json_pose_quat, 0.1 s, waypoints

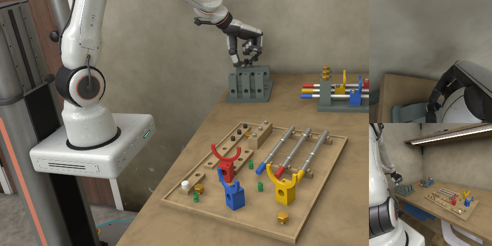R 442 512 67, 16 -13 -98, 61 79 -1, 6, tips 19 47 155, 25 84 157, 10 63 89, -15 60 80, -31 60 73. Base. Camera 766 -903 541, -36 83 -42, 93 34 -13
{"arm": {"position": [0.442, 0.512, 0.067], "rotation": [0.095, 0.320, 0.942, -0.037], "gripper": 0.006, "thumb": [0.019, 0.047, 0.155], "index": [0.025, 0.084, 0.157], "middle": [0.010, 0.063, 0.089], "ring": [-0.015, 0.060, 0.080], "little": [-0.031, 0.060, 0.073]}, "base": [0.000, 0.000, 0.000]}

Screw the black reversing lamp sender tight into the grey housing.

{"arm": {"position": [0.442, 0.510, 0.067], "rotation": [0.098, 0.352, 0.930, -0.040], "gripper": 0.000, "thumb": [0.027, 0.070, 0.143], "index": [0.030, 0.062, 0.143], "middle": [0.009, 0.063, 0.089], "ring": [-0.015, 0.061, 0.080], "little": [-0.030, 0.059, 0.073]}}
